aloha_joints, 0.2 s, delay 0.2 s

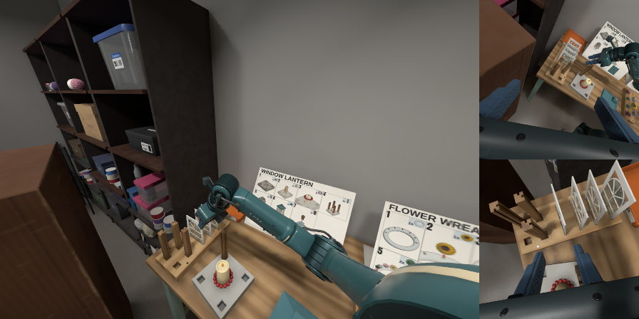R joints 45 25 -37 100 -140 92 18, 558 -133 204, 44 20 -88, 41 -91 0, 42. L joints 63 64 -19 99 -73 91 -5, 471 305 477, 43 -64 -64, -69 -69 22, 110. Torso joints 465. Base. Head -26 23. Camera 112 -41 630, 83 -41 -39, -44 -90 0
[1.099, 1.121, -0.339, 1.725, -1.277, 1.585, -0.081, 1.00, 0.788, 0.438, -0.642, 1.741, -2.441, 1.607, 0.307, 0.38, 0.465, 0.000, 0.000, 0.000, -0.460, 0.399]

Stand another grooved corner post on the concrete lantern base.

[1.103, 1.120, -0.339, 1.724, -1.277, 1.587, -0.080, 1.00, 1.016, 0.158, -0.738, 1.247, -2.462, 1.565, 0.173, 0.38, 0.464, 0.000, 0.000, 0.000, -0.460, 0.399]
